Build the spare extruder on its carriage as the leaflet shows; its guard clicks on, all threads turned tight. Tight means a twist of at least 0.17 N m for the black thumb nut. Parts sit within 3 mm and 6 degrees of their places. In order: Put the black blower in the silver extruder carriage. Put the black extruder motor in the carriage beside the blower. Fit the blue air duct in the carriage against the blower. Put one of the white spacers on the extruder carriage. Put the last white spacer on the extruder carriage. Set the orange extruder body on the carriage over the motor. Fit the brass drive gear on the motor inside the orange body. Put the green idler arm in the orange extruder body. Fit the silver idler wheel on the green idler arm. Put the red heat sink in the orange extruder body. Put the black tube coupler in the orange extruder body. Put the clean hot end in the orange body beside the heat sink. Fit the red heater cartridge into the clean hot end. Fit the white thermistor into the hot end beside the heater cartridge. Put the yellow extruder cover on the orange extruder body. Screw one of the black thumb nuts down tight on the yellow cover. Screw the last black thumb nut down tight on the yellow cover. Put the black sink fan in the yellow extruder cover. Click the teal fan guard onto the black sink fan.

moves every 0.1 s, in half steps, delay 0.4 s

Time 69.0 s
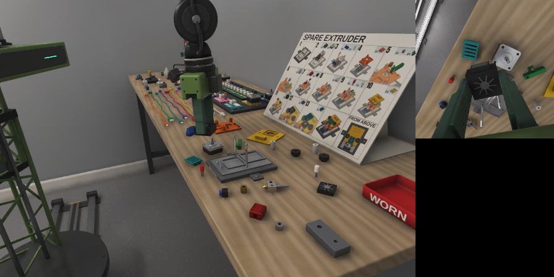C523 R494564403502600499535500594039e476386408

R521488478501470502500
R521486481503470500500
R520486484503470500500
R520488487504470499500
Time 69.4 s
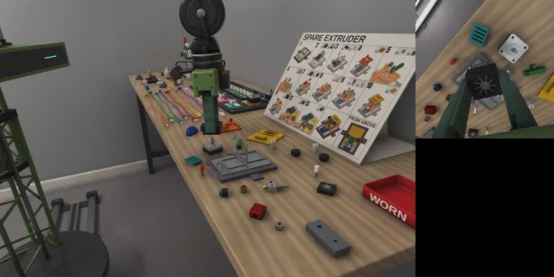C523 R498561398501600498514502599039e475385406

R523488487504468499500
R526486487505466496500
R525484493506470495500
R516488495505480496500
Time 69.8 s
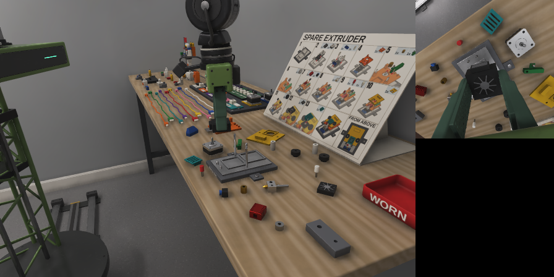C523 R503558394501600500491500600039e473384403

R509494495502490499500
R504498499
hold
hold
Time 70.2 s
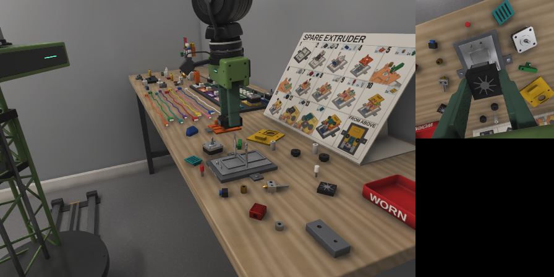C523 R508555392503600505469496595039e472383401

hold
hold
hold
Re496502501
